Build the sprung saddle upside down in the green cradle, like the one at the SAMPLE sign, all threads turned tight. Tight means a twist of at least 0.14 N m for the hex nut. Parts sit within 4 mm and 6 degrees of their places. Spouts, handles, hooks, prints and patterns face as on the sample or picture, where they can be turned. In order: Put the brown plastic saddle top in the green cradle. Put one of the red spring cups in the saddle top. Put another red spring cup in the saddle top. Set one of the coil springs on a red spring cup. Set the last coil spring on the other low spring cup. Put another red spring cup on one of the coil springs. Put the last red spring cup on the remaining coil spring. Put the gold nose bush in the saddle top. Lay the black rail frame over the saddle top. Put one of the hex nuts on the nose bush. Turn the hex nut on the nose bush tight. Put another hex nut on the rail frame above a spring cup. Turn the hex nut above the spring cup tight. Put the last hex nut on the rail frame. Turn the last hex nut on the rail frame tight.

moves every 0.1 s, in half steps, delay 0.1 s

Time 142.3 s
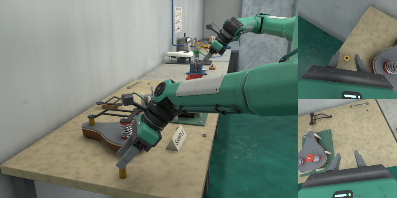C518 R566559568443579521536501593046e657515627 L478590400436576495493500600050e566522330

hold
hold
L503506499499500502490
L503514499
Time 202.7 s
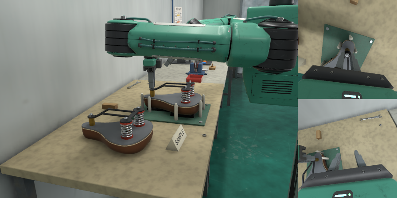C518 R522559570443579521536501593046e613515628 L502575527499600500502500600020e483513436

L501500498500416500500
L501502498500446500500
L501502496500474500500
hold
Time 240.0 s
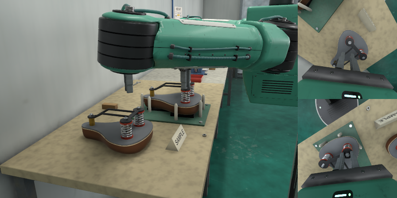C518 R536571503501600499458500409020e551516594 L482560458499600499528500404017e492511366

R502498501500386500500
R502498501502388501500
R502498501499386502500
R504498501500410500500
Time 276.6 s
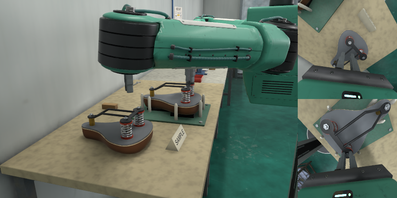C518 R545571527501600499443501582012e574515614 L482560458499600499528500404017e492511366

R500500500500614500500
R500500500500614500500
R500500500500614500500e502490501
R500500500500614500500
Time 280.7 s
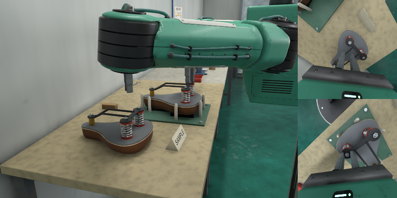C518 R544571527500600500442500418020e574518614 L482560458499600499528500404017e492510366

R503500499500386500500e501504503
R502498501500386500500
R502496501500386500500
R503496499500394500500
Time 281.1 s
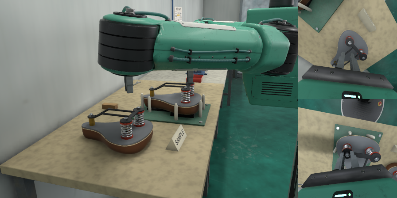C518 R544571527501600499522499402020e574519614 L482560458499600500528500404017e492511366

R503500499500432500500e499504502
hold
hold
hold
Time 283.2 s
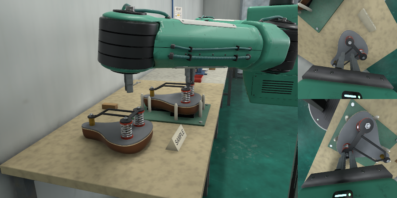C518 R545571527500600499402500481012e575517614 L482560458499600499528500404017e492511366

R502500501500614500500e502492501
R503500499500614500500
R503500499500614500500
R503500499501614498500
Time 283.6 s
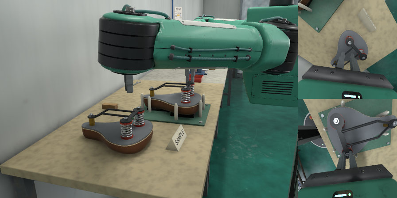C518 R545571527500600499420501560012e575515614 L482560458499600499528500404017e492511366

R503500499501614498500e498492499
R503500499500614500500
R502500501500614500500
R502500501500614500500e502492501
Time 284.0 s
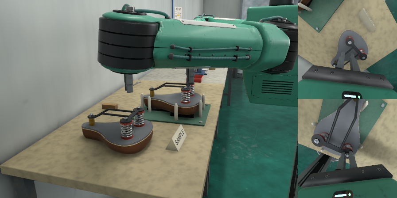C518 R545571527500600499490501600012e575514614 L482560458499600499528500404017e492511366

R503500499500614500500
R503500499501614498500
R502500501501614498500
R502500501500614500500e501490498
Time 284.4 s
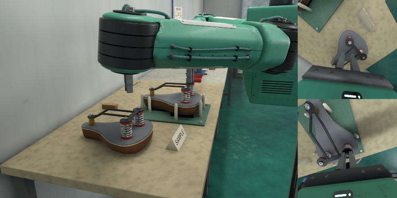C518 R545571527500600499560501580012e575513614 L482560458499600499528500404017e492511366

R502500501502614501500
R502500501502606501500
R502500501500566500500
R502498501500526500500
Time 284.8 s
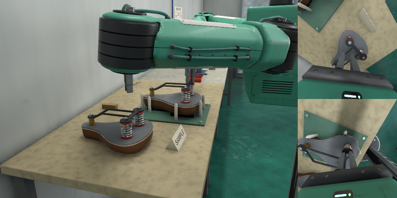C518 R545572527500600499600500506012e575511614 L482560458499600499528500404017e492511366

hold
hold
R502498501500500500510
R502498501500500500508
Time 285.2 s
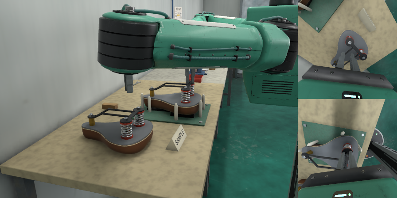C518 R545572527500600499600500501012e575511614 L482560458499600499528500404017e492511366

hold
hold
R503500499500496500500
R503500499500474500500
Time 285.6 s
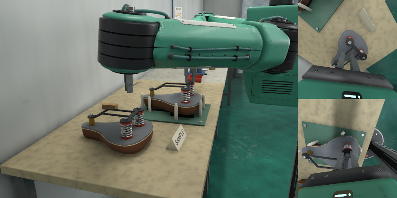C518 R545572527500600499600500502020e575511614 L482560458499600499528500404017e492511366

R502500501500448500500
R502498501500418500500
R502498501500398500500e500502500
R503498499500388500500
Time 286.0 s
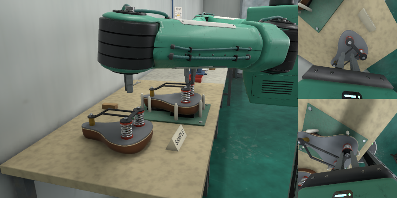C518 R545572527501600499585500553020e575512614 L482560458499600499528500404017e492511366

R503498499499386502500
R503498499499386502500
R502500501500388500500e498508499
R502500501500386500500
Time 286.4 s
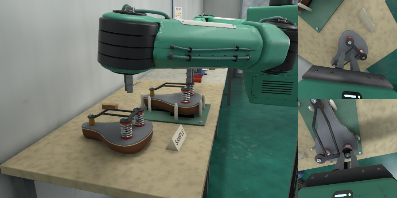C518 R545572527501600499517500598020e574514614 L482560458499600499528500404017e492511366

R502498501500386500500
R503498499500386500500e501502503
R503498499500388500500
R502498501500386500500
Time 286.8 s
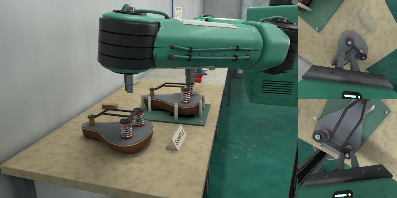C518 R545572527501600500439501579020e574515614 L482560458499600499528500404017e492511366

R502498501500386500500
R502500501500388500500e499508502
R503500499498388499500
R503500499498386499500
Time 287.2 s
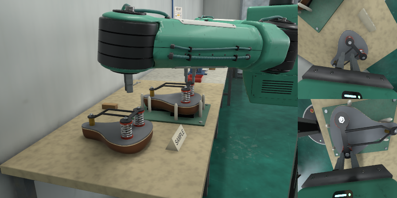C518 R544571527501600500402501518020e574516614 L482559458499600499528500404017e492511366

R502500501499386502500e504504501
R502498501499386502500
R503498499500386500500
R503496499500386500500
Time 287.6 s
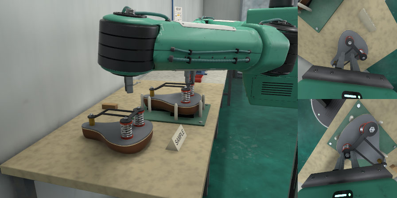C518 R545572527500600499427500431020e574518614 L482560458499600500528500404017e492511366

R502500501500386500500e500502500
R502498501500388500500
R502498501500386500500
R503500499500386500500
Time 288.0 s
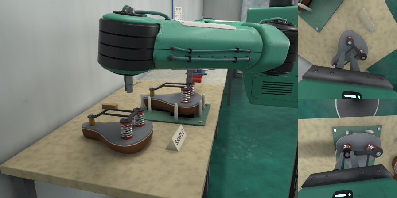C518 R545571527501600499502499400020e574519614 L482560458499600499528500404017e492511366

R502500501500394500500e498506499
R502498501500434500500
R503498499499474502500
hold
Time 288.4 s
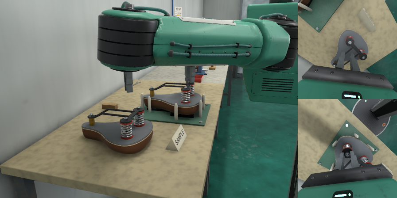C518 R545572527501600499551499414020e574519614 L482560458499600499528500404017e492510366

R502498501
R502498501500500500480
hold
hold
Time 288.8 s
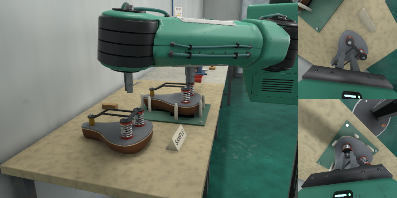C518 R545572527500600499551499414012e574519614 L482560458499600499528500404017e492510366

hold
R502500501500504500500
R502500501500522500500
R502500501500546500500
R503498499500576500500
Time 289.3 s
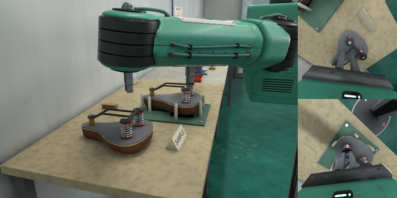C518 R545572527500600499541499409012e574520614 L482560458499600499528500404017e492510366

R503500499501600498500e498496499
R503500499501610498500
R503500499500614500500
R503500499500614500500e500500500
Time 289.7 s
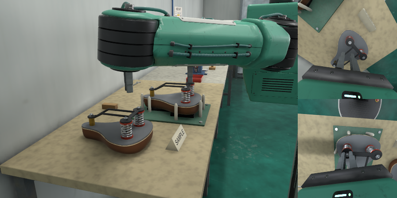C518 R545572527501600499471500404012e574519614 L482560458499600499528500404017e492510366

R503500499500614500500
R503500499500612500500e500494500 Le499500502
R502500501500612500500
R502500501500612500500
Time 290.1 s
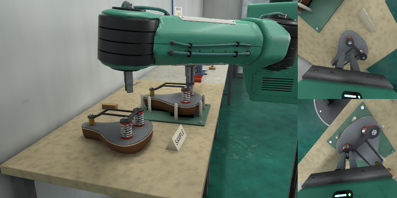C518 R545572527500600499410500456012e574518614 L482560459499600499528500404017e492509366

R502500501500614500500
R500500500500612500500e500492500
R500500500500614500500
R500500500500612500500
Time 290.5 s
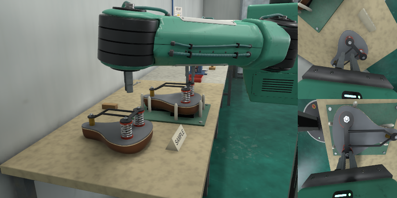C518 R545572527500600499404501527012e574517614 L482560458499600499528500404017e492509366

R500500500500612500500
R500500500500612500500e500494500
R500500500500614500500
R500500500500614500500
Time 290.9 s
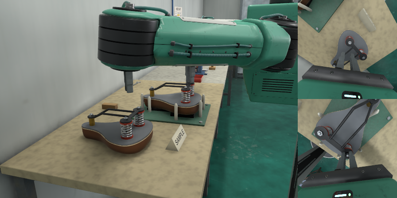C518 R545572527500600499464501593012e574516614 L482560458499600499528500404017e492509366

R500500500500614500500
R499500502500614500500e502494501
R501500503500614500500
R501500503500614500500
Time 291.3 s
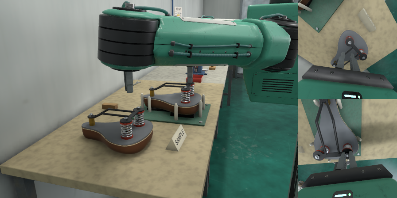C518 R545572527500600499544501590012e575516614 L482560458499600499528500404017e492509366

R501500503503606499500e499494502
R501500503503570499500
R502500501500530500500
hold
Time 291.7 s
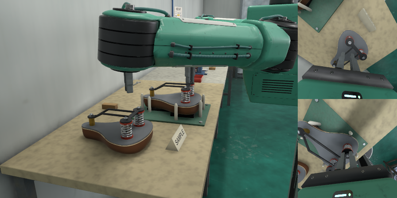C518 R544572527501600499586500551013e575515614 L482560458499600499528500404017e492510366

R502500501
R502500501502502501510
R502500501502502501508
hold
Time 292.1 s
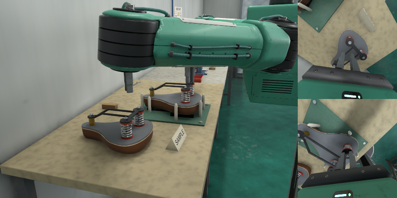C518 R544572527500600499587500548013e575515614 L482560458499600499528500404017e492510366

hold
hold
R502498501500500500500
hold
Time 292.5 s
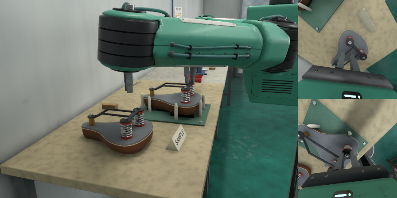C518 R544572527500600499588500548021e575515614 L482560458499600499528500404017e492510366

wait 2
R503490499
R503480499
R503462499
R503448503
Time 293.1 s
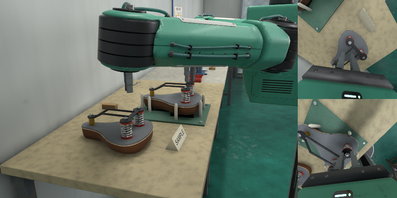C518 R544569527500600499588500548021e575512614 L482560458499600499528500404017e492510366

R511442512500496500500
R519446525500490500500
R534456545500484500500
R545466561500478500500
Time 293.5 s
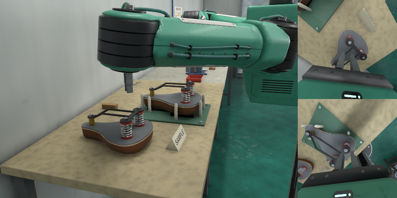C518 R547558531500600499585500552021e583508618 L482560458499600499528500404017e492510366

R553472570500474500500e604498543
R554474572500472500500
R553476570501474498500
R547480562501478498500
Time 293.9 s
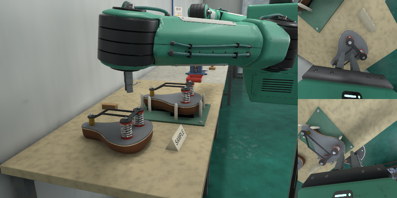C518 R556552543499600499575501566021e600507625 L482560459499600500528500404017e492509366

R534484545500484500500
R522488528502490501500
R511494512
R503498503501498498500
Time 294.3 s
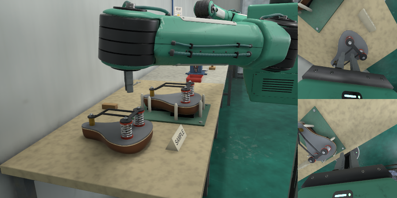C518 R563549554500600499567501575021e616510628 L482560459499600499528500404017e492509366

hold
R501498498500500500500
hold
hold
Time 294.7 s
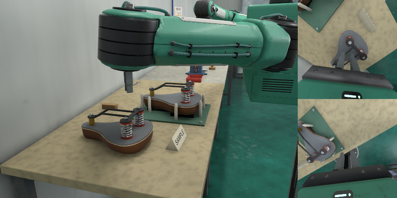C518 R563549554500600499566501575021e617510628 L482560459499600499528500404017e492509366

hold
R501498496
hold
hold
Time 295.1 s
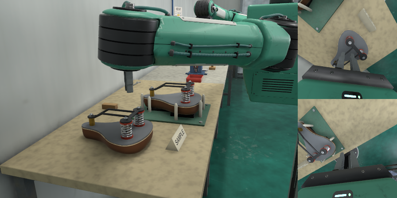C518 R563549554500600499566501575021e616510628 L482560459499600499528500404017e492509366

hold
hold
hold
hold
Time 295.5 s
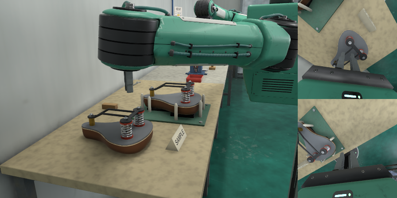C518 R563549554500600499566501575021e616510628 L482560459499600499528500404017e492509366

hold
hold
hold
hold
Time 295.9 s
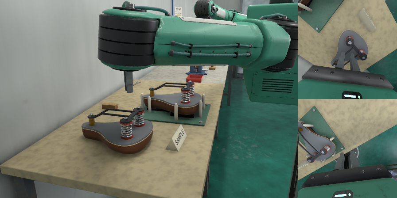C518 R563549554500600499566501575021e616510628 L482560459499600499528500404017e492509366

done
